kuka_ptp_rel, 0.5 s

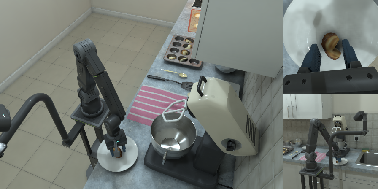R joints 26 8 139 -10 22 -151, 254 -193 34, 14 -14 -98, -73 -69 0, 47. Camera 551 -638 996, -25 63 -73, 93 36 0

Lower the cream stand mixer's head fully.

PTP_REL {A1 -1.17, A2 -12.95, A3 -8.38, A4 14.44, A5 16.06, A6 -3.66}
